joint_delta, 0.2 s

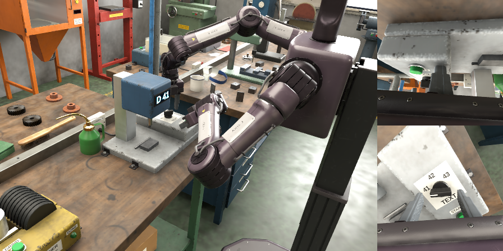R joints 108 -10 -132 57 -58 39 12, 580 27 127, 0 0 -100, -51 -86 0, 62. L joints 29 43 -56 125 -34 -70 93, 477 72 96, 70 -13 -70, 18 98 0, 0. Torso joints 800. Camera -51 1028 704, 41 -77 -49, -86 -50 8

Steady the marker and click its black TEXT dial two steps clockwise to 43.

R464503521479478466475500 L505503490497509503498501
